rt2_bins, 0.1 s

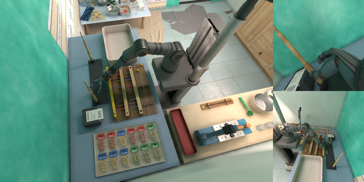R 660 93 118, 30 94 -17, 95 -30 -2, 33, tips 13 16 105, 18 62 105, 4 63 105. Base. Camera 492 569 1001, -13 -42 -90, -97 23 3

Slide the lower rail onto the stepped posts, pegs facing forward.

0 118 127 127 126 146 110 148 128 128 128 128 128 128 128 128 128 128 128 128
